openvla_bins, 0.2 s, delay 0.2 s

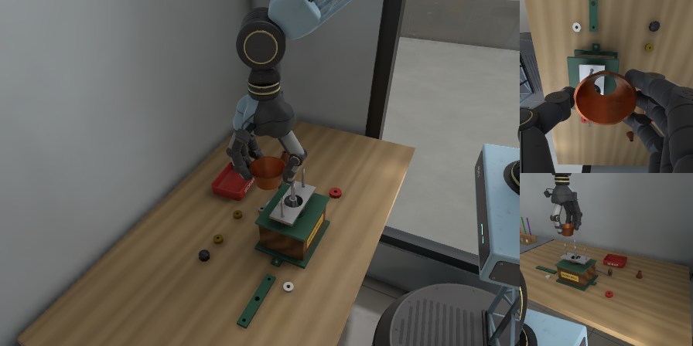R 16 -11 807, 5 77 63, -87 -28 40, 71, tips 0 -49 176, 30 32 178, 0 45 178, -30 31 178. Camera 767, -6 -77 -63

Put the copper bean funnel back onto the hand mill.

141 138 146 128 128 128 116 128 128 128 128 128 128 128 128 128 128 128 128
